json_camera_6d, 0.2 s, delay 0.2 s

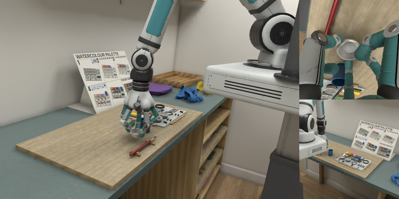R -45 109 906, -9 96 27, -55 -27 79, 43, tips 0 -30 148, 26 -8 108, 17 24 146, -18 23 147, -26 -8 109. Base. Camera 406, 9 -96 -27
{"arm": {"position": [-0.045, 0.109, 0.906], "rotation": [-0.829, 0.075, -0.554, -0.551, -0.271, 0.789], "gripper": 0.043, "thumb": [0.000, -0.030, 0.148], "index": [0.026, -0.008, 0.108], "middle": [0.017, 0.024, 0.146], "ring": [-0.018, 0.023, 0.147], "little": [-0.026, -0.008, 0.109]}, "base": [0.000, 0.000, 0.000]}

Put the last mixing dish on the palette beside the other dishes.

{"arm": {"position": [-0.010, 0.036, 0.957], "rotation": [-0.766, 0.101, -0.635, -0.636, -0.261, 0.726], "gripper": 0.028, "thumb": [0.000, -0.019, 0.144], "index": [0.025, -0.008, 0.108], "middle": [0.011, 0.015, 0.142], "ring": [-0.012, 0.016, 0.143], "little": [-0.026, -0.008, 0.108]}, "base": [0.000, 0.000, 0.000]}
